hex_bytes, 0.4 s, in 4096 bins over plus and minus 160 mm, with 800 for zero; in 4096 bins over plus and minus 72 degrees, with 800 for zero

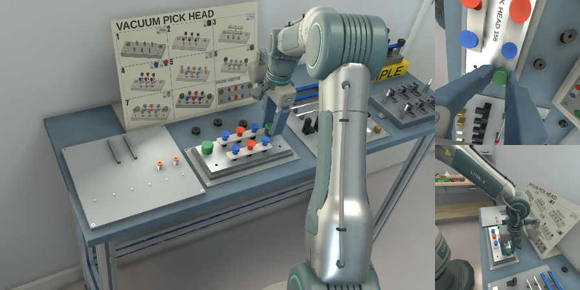R 225 783 957, 1 100 0, -42 1 91, 28. Camera 824, 7 67 74, 99 -11 0

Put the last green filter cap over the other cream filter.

7CA7FA8038047FF9B8CAF
